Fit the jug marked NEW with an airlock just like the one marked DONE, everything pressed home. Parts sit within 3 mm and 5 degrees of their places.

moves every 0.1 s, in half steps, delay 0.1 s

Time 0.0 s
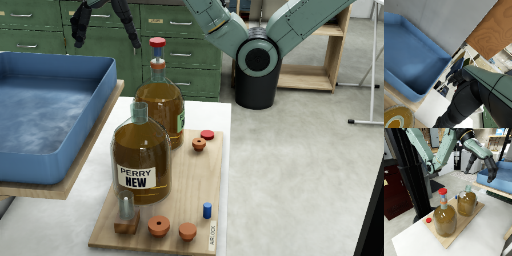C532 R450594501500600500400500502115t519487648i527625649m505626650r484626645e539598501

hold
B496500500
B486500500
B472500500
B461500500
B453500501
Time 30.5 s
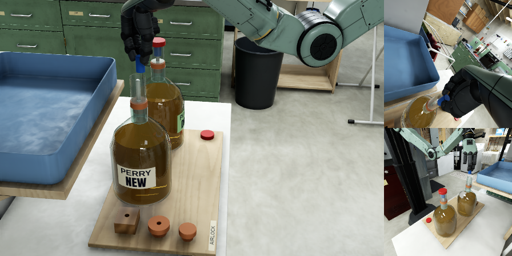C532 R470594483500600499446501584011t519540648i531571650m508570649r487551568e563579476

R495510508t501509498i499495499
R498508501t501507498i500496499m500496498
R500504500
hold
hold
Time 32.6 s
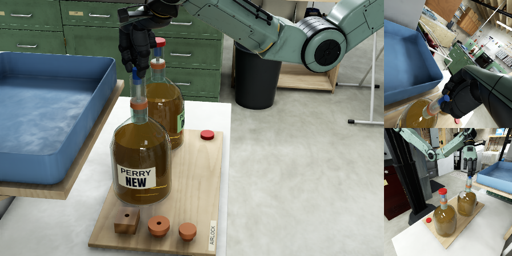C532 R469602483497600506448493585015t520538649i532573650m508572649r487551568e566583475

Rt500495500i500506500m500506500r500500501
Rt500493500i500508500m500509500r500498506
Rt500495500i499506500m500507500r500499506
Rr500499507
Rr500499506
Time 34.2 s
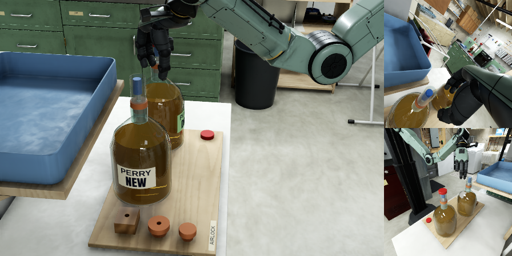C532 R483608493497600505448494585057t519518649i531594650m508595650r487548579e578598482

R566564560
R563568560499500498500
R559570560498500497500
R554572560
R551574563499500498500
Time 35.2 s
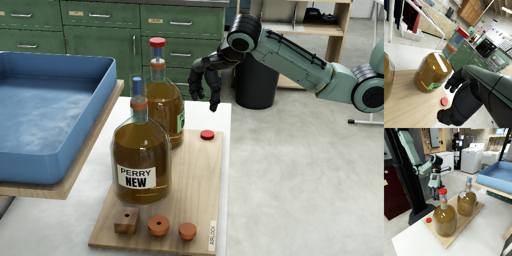C532 R512648527500600501448499586058t519517649i531595650m508595650r487548579e614620498

R517582569498502501500
R511582571
R504580571
R497574563501502502500
R492562555
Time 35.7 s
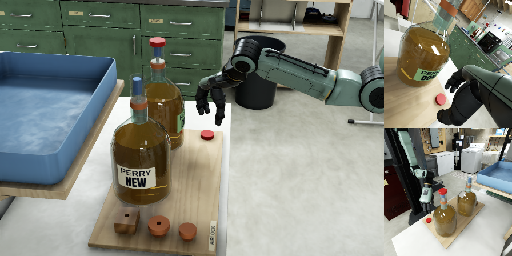C532 R516670546500600499449501586058t519517649i531595650m508595650r487548579e618621502

R491544539501502502500
R492528521
R496514509
R498506504
hold
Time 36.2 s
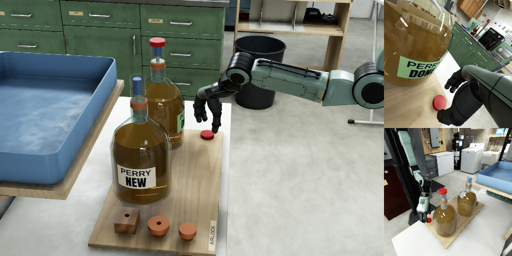C532 R514679554499600500450500587058t519517649i531595650m508595650r487548579e616620505

hold
hold
R500510500t500502500i500498500m500498500
R502520499
R502528499
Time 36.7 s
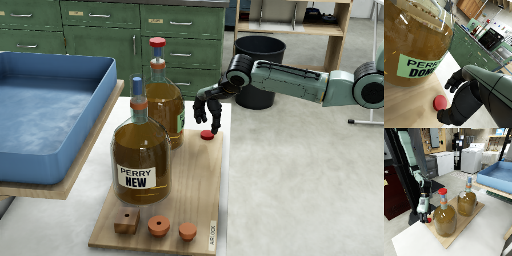C532 R514682554499600500450500587055t520519649i531593650m508594650r487548579e616620505

R500532500
R500526500
R500516500
R500508500
R500504500
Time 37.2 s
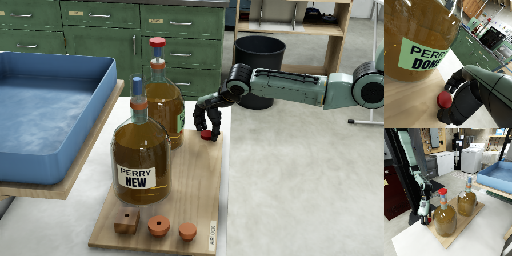C532 R514688554499600500450500587054t520519649i531593650m508593650r487548579e615620505

R500502500
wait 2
R500502500
R500504500
R500504500
hold
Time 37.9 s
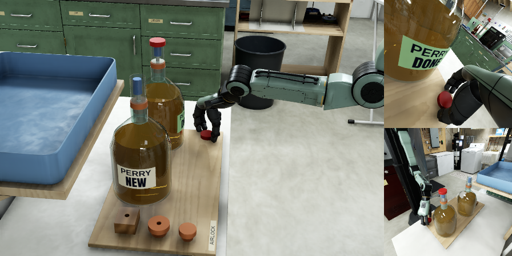C532 R514688554499600500450500587055t519519649i531593650m508593650r487548579e615620505

hold
R500502500t500503500i500496500m500496500
R500498500t500507500i500492500m500493500
Rt500510500i500490500m500490500
Rt500511500i500494500m500495500
Rt500499500i500498500m500495500
Rt501507498i499494498m500496498
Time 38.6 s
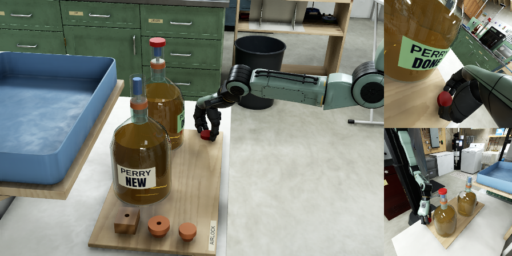C532 R514688554499600500450500587039t519526649i531585651m508585650r487548579e615620505

Rt502523494i499486497m499488496r500501497
R500498500t504539487i498480494m499483493r500500496
R502486496t504542485i498478494m499482493
R503470489t504542485i497477493m499481493r500500497
R504452472498498501500r500500497
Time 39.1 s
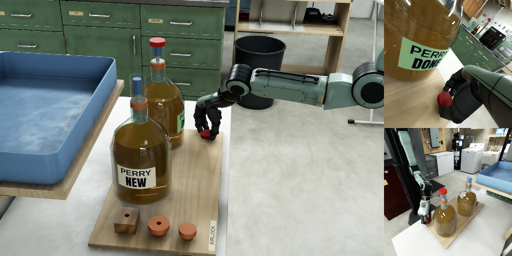C532 R514686553499600500450500587035t519528648i532583650m508582649r487548576e616620504

R506436456t505540486r500500497
R504422446497498502500t504537488i496479494m500483494r500501497
R497414443497496502500t504534489i497481494m500485494r500501497
R490412443497498502500t504531490i497482495m501486495r500501497
R483412447497498502500t504529491i498483495m501487495r500501497
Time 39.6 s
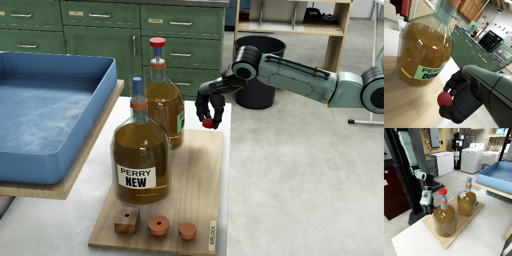C532 R515666540497600498448500586035t519528648i531583650m507582649r487550570e619621500

R477412448t503529492i498484496
R471412450498500501500t503528492m500488496r500501498
R466410450r500501499
R463412452498500501500
R459414453
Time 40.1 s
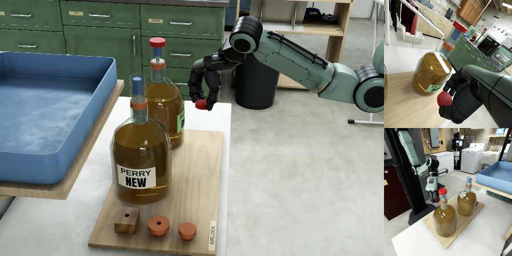C532 R507642526494600497448499585036t520528648i532583650m508582650r487551567e608618498

R457414454497502499500
R453416451t503529492i497483495m499486495
R450420451500502500500
R447424449502502499500
R444428445
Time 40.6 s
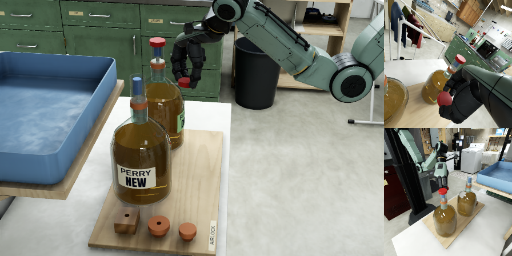C532 R495619513494600497450500586036t520527648i531583650m508582650r487551567e588607492

R442432442501502497500
R440438438t503530491
R440444434502500496500
R441454428502500496500
R447470430502500496500t503532491i497482495
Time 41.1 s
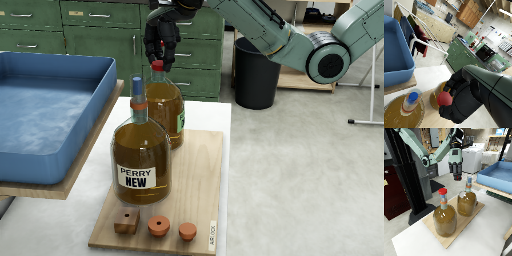C532 R478602496497600498451500587036t520527648i531583650m508582650r487551567e570589482

R456486438502498496500
R471498457
R485504476500500500500
R494506490
R498504497
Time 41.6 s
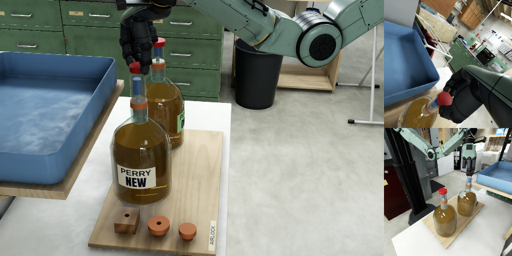C532 R470600484500600500450500587036t520528648i531583650m508582650r487551567e564580476

hold
R500502500t503531491
hold
hold
R500502500503500501500
